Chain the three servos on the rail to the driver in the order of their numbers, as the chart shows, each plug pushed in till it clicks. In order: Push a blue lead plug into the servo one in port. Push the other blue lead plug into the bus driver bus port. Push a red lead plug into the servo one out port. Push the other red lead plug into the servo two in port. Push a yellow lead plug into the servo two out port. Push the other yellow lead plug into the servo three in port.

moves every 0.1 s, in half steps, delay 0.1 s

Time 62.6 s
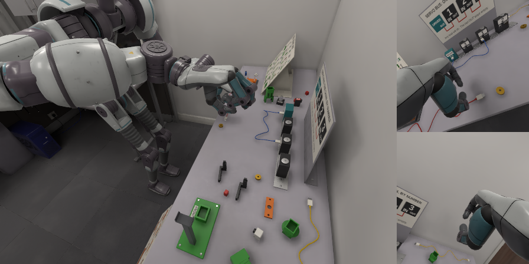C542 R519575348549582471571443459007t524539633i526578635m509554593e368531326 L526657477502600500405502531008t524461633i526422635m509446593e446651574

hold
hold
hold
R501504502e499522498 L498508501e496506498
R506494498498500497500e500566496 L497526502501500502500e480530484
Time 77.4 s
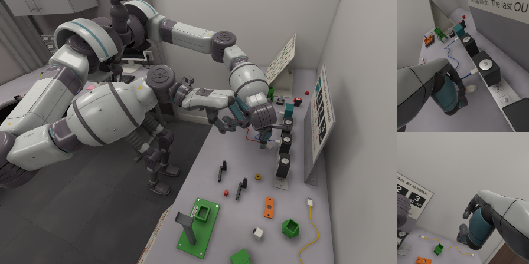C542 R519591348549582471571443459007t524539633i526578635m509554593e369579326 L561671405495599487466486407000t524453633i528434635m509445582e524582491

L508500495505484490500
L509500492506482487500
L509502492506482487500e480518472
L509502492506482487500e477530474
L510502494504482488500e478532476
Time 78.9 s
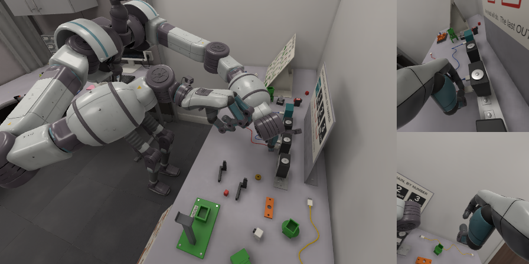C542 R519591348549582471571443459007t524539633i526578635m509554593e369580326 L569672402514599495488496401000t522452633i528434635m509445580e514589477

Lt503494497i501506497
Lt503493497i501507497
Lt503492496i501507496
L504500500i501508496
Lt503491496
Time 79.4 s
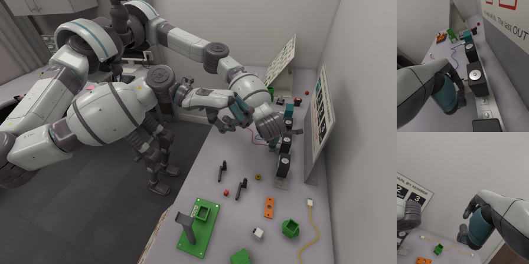C542 R519591348549582471571443459007t524539633i526578635m509554593e369580326 L570672401514599495488496401000t522452633i528434635m509445580e513589475

hold
L501500502
Lt503493496i501507496
Lt503498497i501500498m500501505
Lt502504499i499493499m500502509
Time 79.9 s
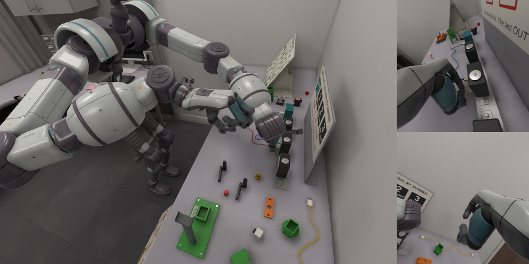C542 R519591348549582471571443459007t524539633i526578635m509554593e369580326 L570672402514599495488496401000t522452634i528434635m509445580e513589476

Lt502506500i499491500m500501510
Lt502507501i498490502m499499508
Lt502506501i499493502m499499505
Lt502504501i499495501
Lt502503501
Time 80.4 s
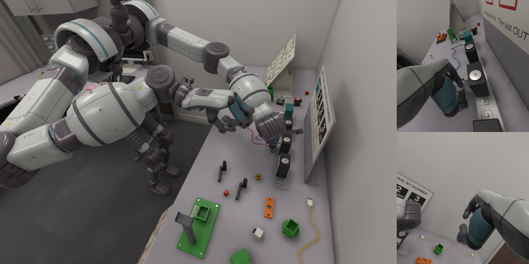C542 R519591348549582471571443459007t524539633i526578635m509554593e369580326 L570671402514599495488496401003t523458633i526424635m508446592e513589476

L502502499504500500500
L501502497511498498500
L500502493518498498500i500500501
L501502490522496498500t503501501i500501500
L497500492519496497500t500499500i500503500
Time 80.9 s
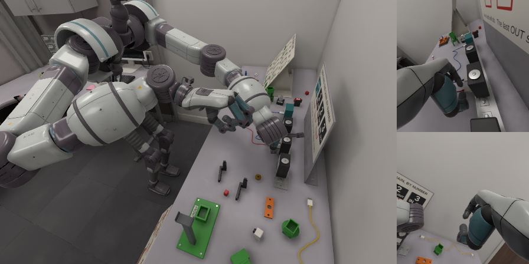C542 R519591348549582471571443459007t524539633i526578635m509554593e369580326 L570672402514599503489504401007t525461634i526422636m508446593e509589470

L495498496512498497500
Lt499498499
hold
hold
hold
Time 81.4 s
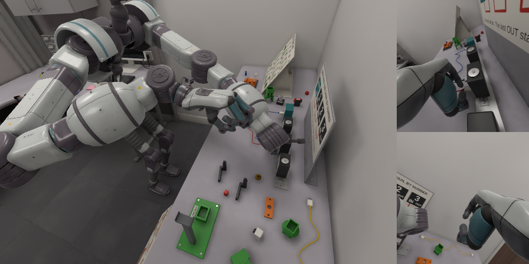C542 R519591348549582471571443459007t524539633i526578635m509554593e369580326 L570671401515598510490512401004t525459633i526425636m508446593e498590458

hold
hold
L499500498
hold
hold
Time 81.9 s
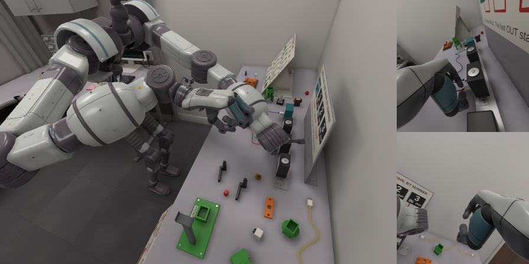C542 R519591348549582471571443459007t524539633i526578635m509554593e369580326 L570671401515598510490512401004t525459633i526425636m508446593e498590458

hold
L500490500
L498474501
L495452503
L485434510
L470418516500502500500e578440571
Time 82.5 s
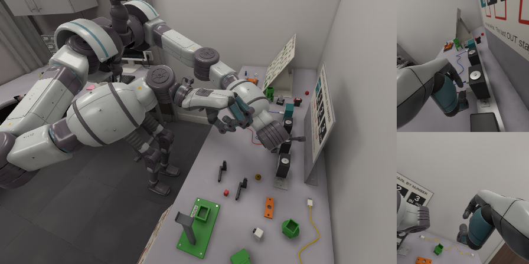C542 R519591347549582471571443459007t524539633i526578635m509554593e369580326 L569667401516598510490512401004t525459633i526425636m508446593e502588462

L462412529500506500500t500502500i500498499e582412574
L469416553504514500500t500503500i500497499e578398583
L485424573508524497500e573400596
L502436586511532495500e562398594
L513446589511534495500e549402589
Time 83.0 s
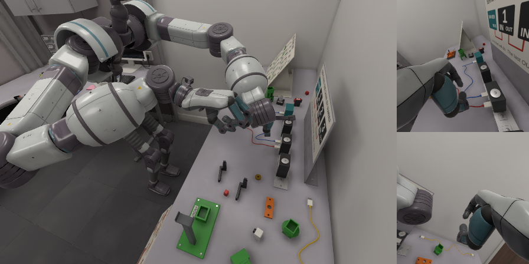C542 R519591347549582471571443459007t524539633i526578635m509554593e369580326 L563647410521597510481514403007t524461633i526422635m508446593e522568482

L521452589512536497500e541414590
L521454589511536495500e535426594
L521452589512536493500
L519452590512536493500
L521452589512536493500e516432596
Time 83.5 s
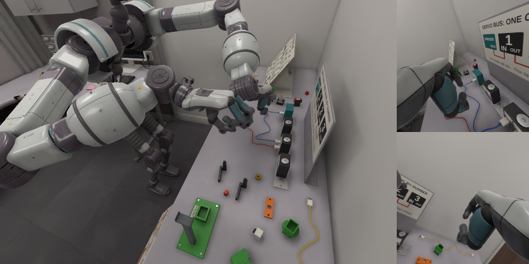C542 R519591347549582471571443459007t524539633i526578635m509554593e369580326 L567634432530595511453525415008t524462633i526422635m508446593e532547506

L521452586512536493500e510430602
L520454587512536493500e506434603
L520456587510536494500e503448617
L521454589510538494500e497452623
L521454589511538491500e490452627
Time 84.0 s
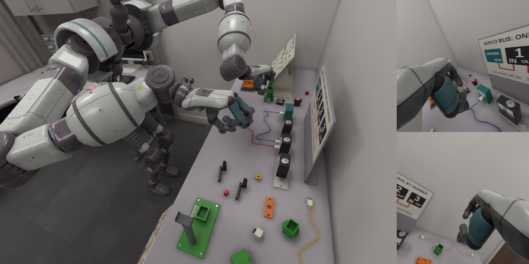C542 R519591347549582471571443459007t524539633i526578635m509554593e369580326 L573622454540591509431536437008t524462633i526422635m508446593e534531532

L521450589511536491500e481448628
L519458590511536491500e475456632
L521454589509536492500e469474645
L521452589509538492500e458478654
L520454591509536492500e449486655
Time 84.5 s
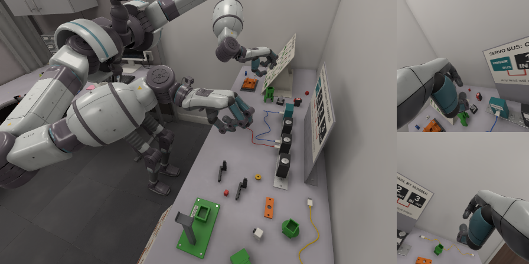C542 R519591347549582471571443459007t524539633i526578635m509554593e369580326 L578610476548588503418546466008t524462633i526422635m508446593e529520565

L522454590509538492500e436488654
L522452590509538492500e424496657
L522452590509538492500e413510659
L520454591509538492500e405532660
L522454588508536490500e400548653
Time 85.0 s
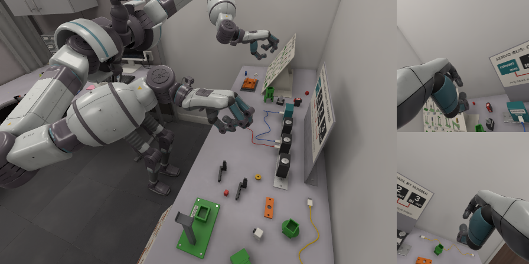C542 R519591348549582471571443459007t524539633i526578635m509554593e369580326 L583599498553584494415553498008t524462633i526422635m508446593e513518603

L518462574507530493500e414564626
L515472554504522495500e435570591
L511486529501512497500e462548552
L506496510e485526521
Le498506504
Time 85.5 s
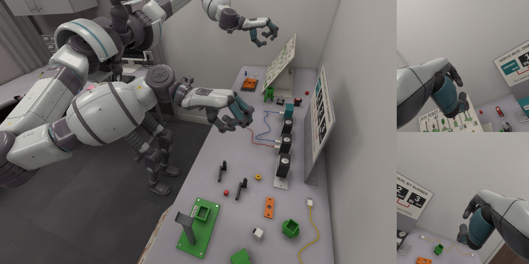C542 R519591348549582471571443459007t524539633i526578635m509554593e369580326 L587590513555582486420557520008t524462633i526422635m508446593e495531630

L502500499500500500500
hold
R501502509
R504508526501498502500
R508520550502494506500 L500500500
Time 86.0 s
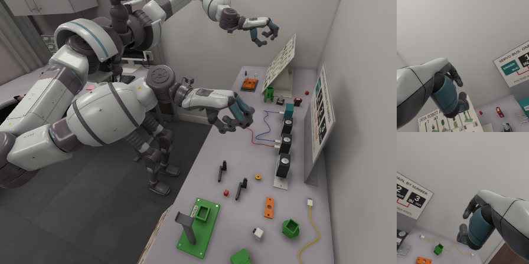C542 R519591348549582471571443459007t524539633i526578635m509554593e369580326 L587590513556582486421557520008t524462633i526422635m508446593e494532631

R513530577501492509500
R516538596502490511500
R518540607503490512500e572542509
R517540605503490512500e574538512
R515538606503490512500e576540516
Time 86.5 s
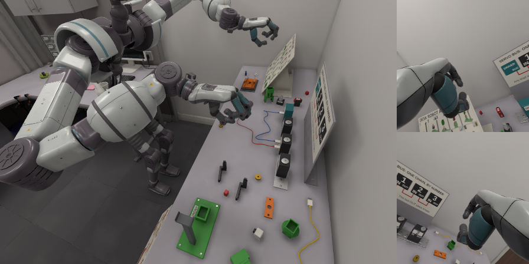C542 R522599367545586475577449463007t524539633i526578635m509554593e381588328 L587590513556582486421557520008t524462633i526422635m508446593e494532631

R514540605505490511500e578546522
R517540605505490511500e582544524
R517542605503490512500e584542528
R517538605502490511500e584540532
R517540605503490512500e583542538
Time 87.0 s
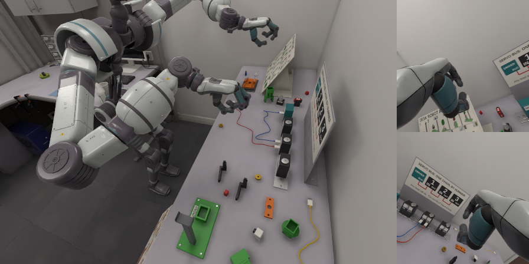C542 R525609393539590482585457469007t524539633i526578635m509554593e401598333 L587590513556582486421557520008t524462633i526422635m508446593e494531631

R517540605503490512500e582540540
R516540604503490512500e584538546
R514542605503488512500e579538547
R515540606503488512500e577536551
R517540605504490510500e576534556
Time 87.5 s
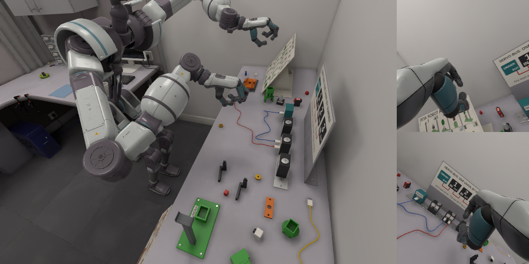C542 R529619420531594487591467476007t524539633i526578635m509554593e421609344 L587590513556582486421557520008t524462633i526422635m508446593e494532631

R517540605504490510500e573534560
R514542605503490512500e570532562
R516540604503490512500e568530566
R516540604503490512500e564528568
R517542605505488511500e560528569
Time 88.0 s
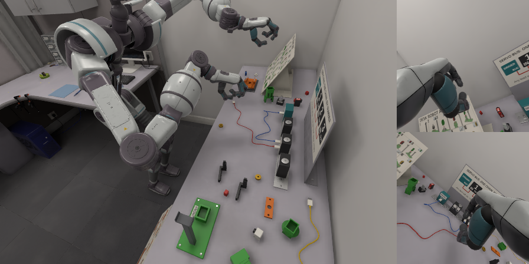C542 R532629446522597491596477483007t524539633i526578635m509554593e440616359 L587590513556582486421557520008t524462633i526422635m508446593e494531631

R515540606504488510500e558524570
R514540605504490510500e555524572
R516540604504490510500e553524576
R517540605505490511500e548522576
R517542605503490512500e545520578
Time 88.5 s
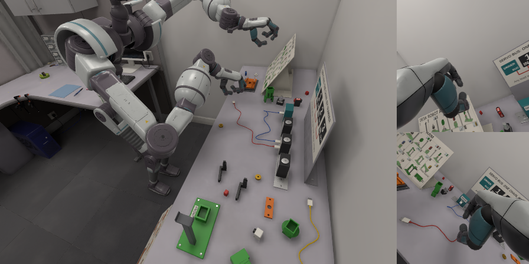C542 R535639473513599496599486491007t524539633i526578635m509554593e454623377 L587590513556582486421557520008t524462633i526422635m508446593e494532631

R516542604504490510500e539518577
R514550600504490510500e531520575
R513556589503490508500e523522566
R512558571502492506500e513522554
R508562550502494503500e500524538
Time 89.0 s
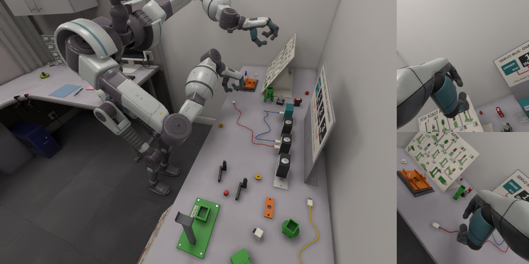C542 R539651498504600499600496500007t524539633i526578635m509554593e464627397 L587590513556582486421557520008t524462633i526422635m508446593e494531631

R505564530504496502500e490524521
R501568513e482526509 L499500498
R500568504e478526502
R500564500e478524499
R501550497
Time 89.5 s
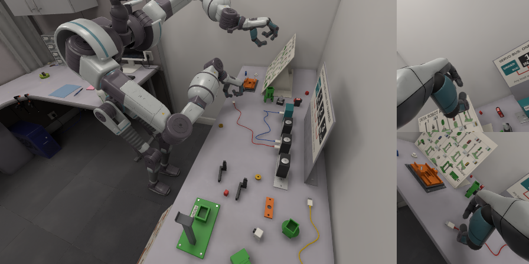C542 R540667506501600500600499503007t524539633i526578635m509554593e462633403 L587590513556582486421557520008t524462633i526422635m508446593e494532631

R501532497
hold
R500504500
hold
hold
hold
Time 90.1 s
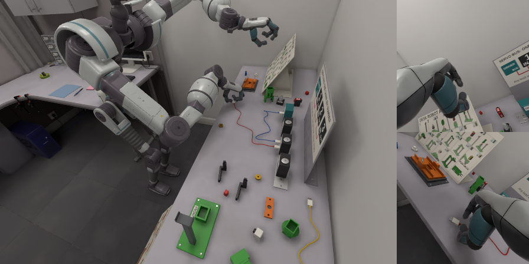C542 R540675506502600500600498503007t524539633i526578635m509554593e459636403 L587590513556582486421557520008t524462633i526422635m508446593e494532631

R502502499
R502506499
R502510496
R502510496
R505510497
R503510498
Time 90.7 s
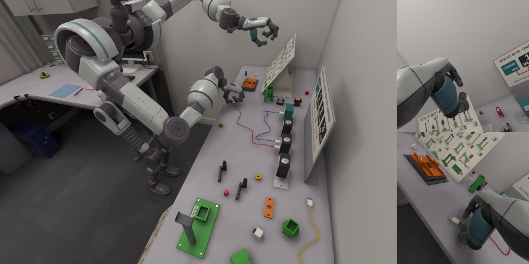C542 R540676505502600500600498503007t524539633i526578635m509554593e459637402 L587590513556582486421557520008t524462633i526422635m508446593e494532631

R503510498
R502510499
R502512499
R500512500
R500512500
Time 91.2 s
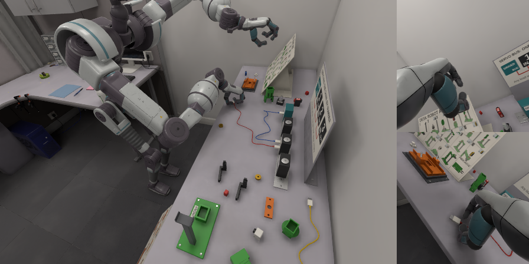C542 R541679505502600500600498503007t524539633i526578635m509554593e458637403 L587590513556582486421557520008t524462633i526422635m508446593e494532631

R500512500
R500512500
R500500500
hold
hold
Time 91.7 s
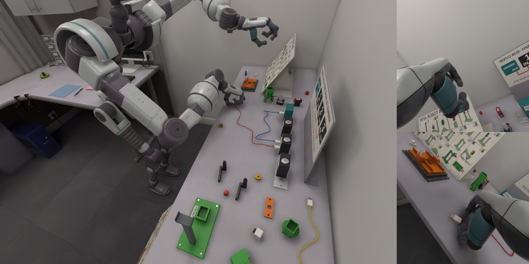C542 R541680505502600500600498502007t524539633i526578635m509554593e458638403 L587590513556582486421557520008t524462633i526422635m508446593e494532631

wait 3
Rt500502500i500499500
Rt500506500i501495500
hold
Ri501495500
Rt500502500i500495500
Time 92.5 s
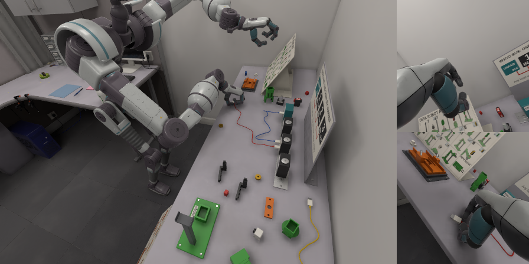C542 R541680505502600500600498503001t524543633i527574635m509554593e458638403 L587590513556582486421557520008t524462633i526422635m508446593e494532631

Rt500502500
Rt500503500i500496500
Rt500503500i501496500
Rt500504500i500496500
Rt500504500
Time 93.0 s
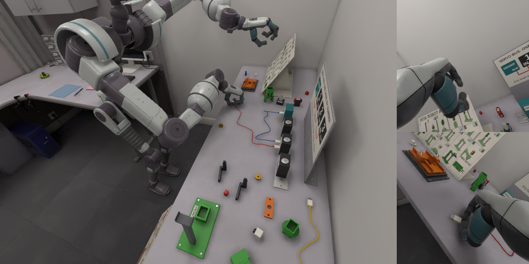C542 R541680505502600500600498503000t524547633i527568635m509554593e458638403 L587590513556582486421557520008t524462633i526422635m508446593e494532631

R498502501t500501499i500499499
Rt501503498i501496498m500500498
R500504500t501503498m500500496
hold
Rm500500496
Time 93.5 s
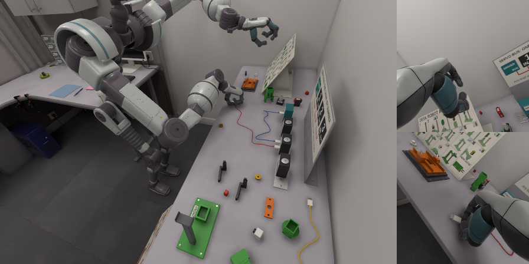C542 R541680505502600500600498502000t524548633i528567635m509554591e458638403 L587590513556582486421557520008t524462633i526422635m508446593e494532631

Rm500500497
hold
hold
R500492500
R499482498
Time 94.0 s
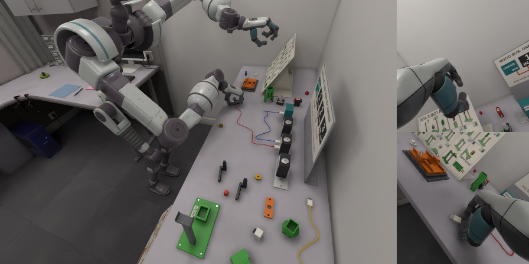C542 R541680505502600500600498503000t524548633i528566635m509554587e458638403 L587590513556582486421557520008t524462633i526422635m508446593e494532631

R500458493498506501500
R499438484498512501500t500504498m500500499
R501418478500516500500i500496498m500500498e521476496
R501412471501520502500t501505498i501495498e522472493
R500410467499522503500m500501498e524472497
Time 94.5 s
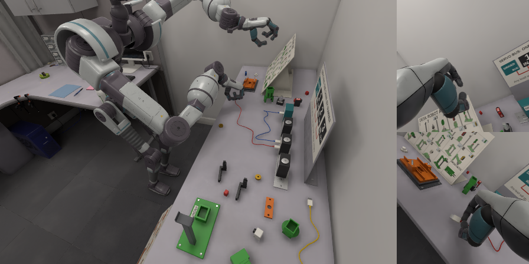C542 R541667501502600500600498494000t524548633i528566635m509554585e460636402 L587590513556582486421557520008t524462633i526422635m508446593e494532631

R499414461499524503500t501506497i501494497m500501498e521476499
R500420451499528503500t501507497m500501497e517478494
R499428439499534503500i501493496m500500497e513476487
R498444426500538504500t501508496m500500497e516462469
R497458417500540504500t501509496i501492496e517442449
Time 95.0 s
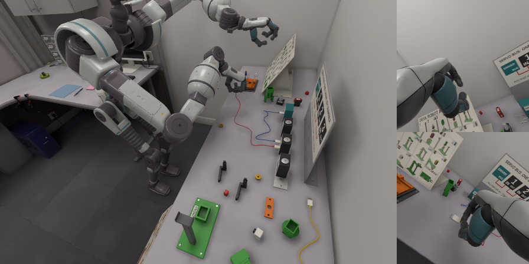C542 R540648489500600501596501471000t524548633i528566635m509555582e464630400 L587590513556582486421557520008t524462633i526422635m508446593e494532631

R499474408499540503500m500501498e515432434
R500482406499540503500e508434434
R498492404502540503500i502492495e494460445
R498494407502540503500m500500499e488468451
R495502406502542503500e487460446
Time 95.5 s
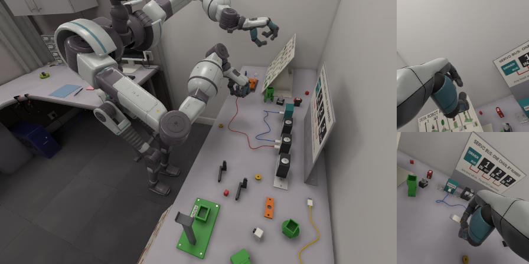C542 R540643467498600503580503440000t524549634i528566636m509556579e465617386 L587590513556582486421557520008t524462633i526422635m508446593e494532631

R497502405499540503500e490442440
R498506404500540504500e491430437
R500506406502540503500e491420437
R498508404504540502500e491414437
R497512405503540501500e486414440
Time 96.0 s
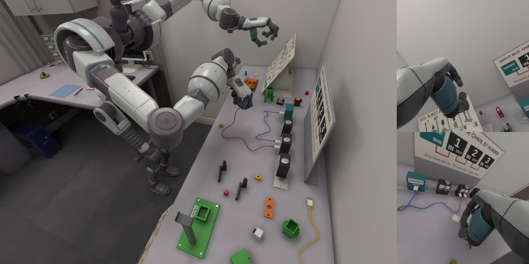C542 R539644444497600505555506416000t524549634i528566636m509556579e462603371 L587590513556582486421557520008t524462633i526422635m508446593e494531631

R496514403501540502500e486416447
R497514405502540503500e485416453
R497520405504540502500e485418457
R497520405503540501500e484424463
R497522405503540501500e478454469
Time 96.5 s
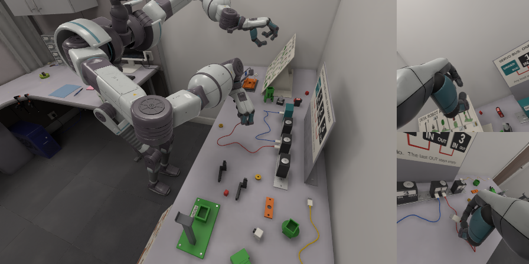C542 R538649420499600508523508403000t524549634i528566636m509556579e458583358 L587590513556582486421557520008t524462633i526422635m508446593e494532631

R497524405503540501500e471490473
R497530409504538502500e469514477
R501532412503538501500e472520482
R506536420503538501500e483522492
R511540431502536499500e490524499
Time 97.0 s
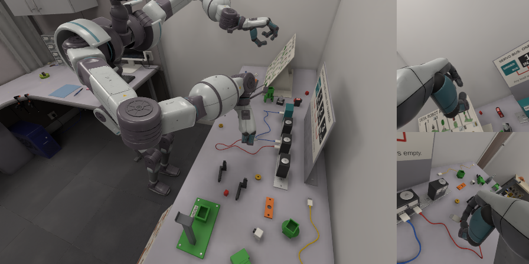C542 R538656397501599511489511401000t524549634i528566636m509556579e452579351 L587590513556582486421557520008t524462633i526422635m508446593e494532631

R518548451502532499500e504526510
R525552465502528499500
R532554475502524499500
R535550480500520500500
R536534486499512498500
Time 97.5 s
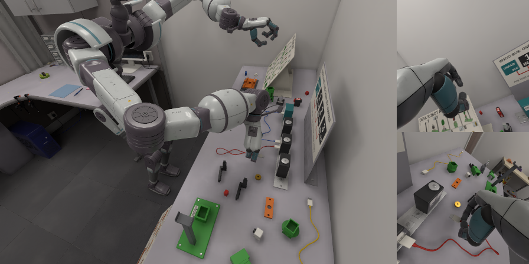C542 R544668387504599513464514408000t524548634i528566636m509556579e452586354 L587590513556582486421557520008t524462633i526422635m508446593e494532631

R535516488499506498500
R527502490
R518498491
R510500496499500498500
hold
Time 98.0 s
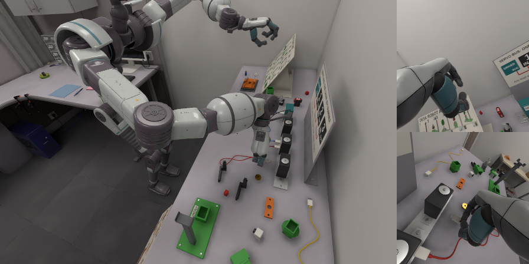C542 R551671384505599512460513409000t524549634i528566636m509556579e457589359 L587590513556582486421557520008t524462633i526422635m508446593e494532631

hold
hold
hold
R508500497498498494500
R516502495498494489500
R519504493499492487500e492494491
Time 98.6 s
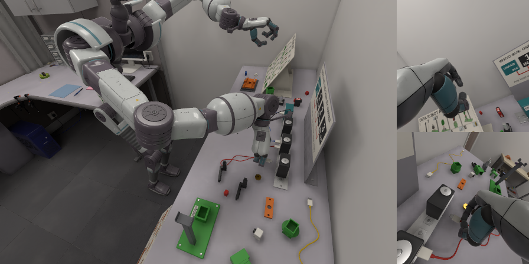C542 R552671384508599512461514409000t524549634i528566636m509556579e457589359 L587590513556582486421557520008t524462633i526422635m508446593e494532631

R520504494499492487500
R517500494498496489500
R513500494
R513500494501500497500
R514500496
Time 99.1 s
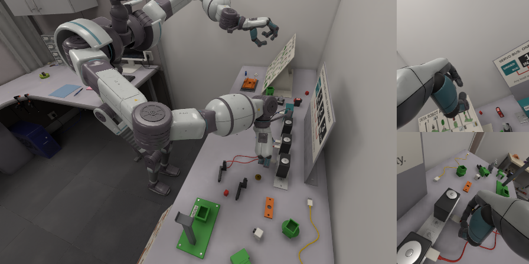C542 R557672382515598511466515407000t524549634i528566636m509556579e456588358 L587590513556582486421557520008t524462633i526422635m508446593e494532631

R513500494
R513500494
R515500493
R517500494
hold
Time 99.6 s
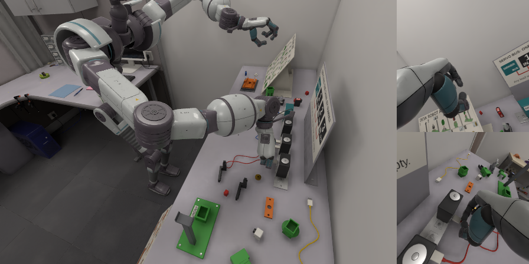C542 R559672381515598511466516407000t523549634i528566636m509556579e457589359 L587590513556582486421558520008t524462633i526422635m508446593e494532631

hold
hold
hold
R503500498
R502500499
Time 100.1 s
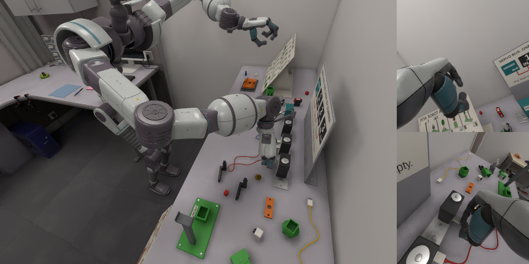C542 R560672381515598511466516407000t523549634i528566636m509556579e458589359 L587590513556582486421557520008t524462633i526422635m508446593e494532631

Rt502505497i501496497m500499503
Rt501498499i499503499m500498509
Rt501493500i499508500m500499509
Rt501492500i499509500m500500508
Ri498509501m499500507
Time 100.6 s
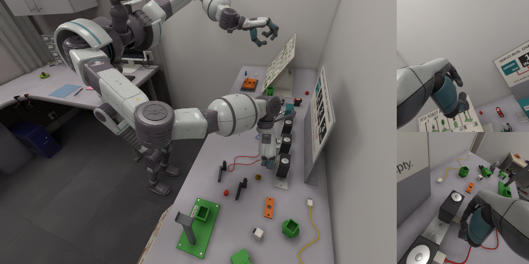C542 R560672381515598511466516407000t524545633i528571635m509554587e458589359 L587590513556582486421557520008t524462633i526422635m508446593e494532631

R500500500t500498500i499503500
hold
hold
Ri500499500
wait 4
R500488500
R498472501
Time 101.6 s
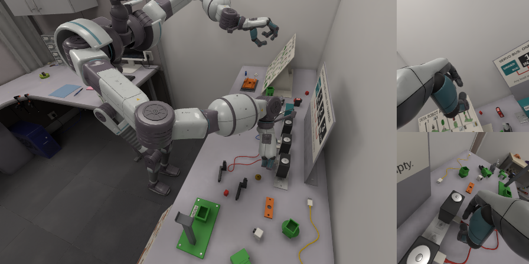C542 R560672381515598511466516407003t524541633i527575635m508554593e458589359 L587590513556582486421557520008t524462633i526422635m508446593e494532631

R490448504e496472486
R479430508e488462477
R465414508498494501500e476456466
R453410501499486503500t500498500i500502500e463454457
R455422486498476504500t500497500i500503500
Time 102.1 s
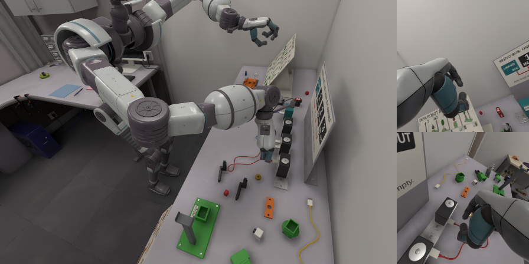C542 R556659382516598511467516407003t524541633i527575635m508554593e455582355 L587590513556582486421557520008t524462633i526422635m508446593e494532631

R467440466498466504500
R479460456496460505500
R486468452495458503500
R489470453495458503500e451468464
R488472451495460503500e450468465
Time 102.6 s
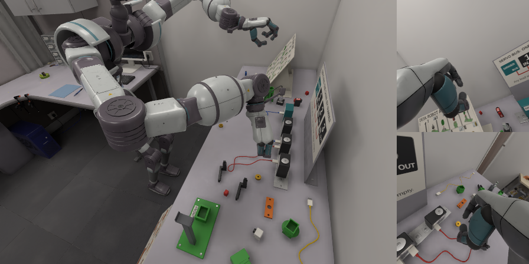C542 R549644375510599511495512401008t524538633i527578635m508554593e443573344 L587590513556582486421557520008t524462633i526422635m508446593e494532631

R490474450494460502500e449472468
R492478450494460502500
R500480451494458502500
R504484450497458502500
R510490451496460500500
